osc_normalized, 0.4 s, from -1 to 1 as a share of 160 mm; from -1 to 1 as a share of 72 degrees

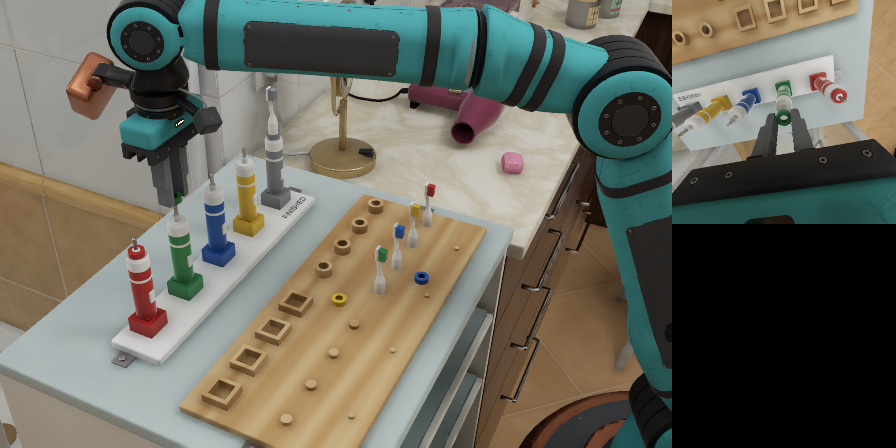R 673 465 170, 0 0 -100, -21 98 0, 19. Camera -32 1012 735, 51 -64 -58, -78 -63 1

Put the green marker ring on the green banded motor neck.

[-0.004, -0.003, -0.030, 0.000, 0.000, 0.000, 1.00]
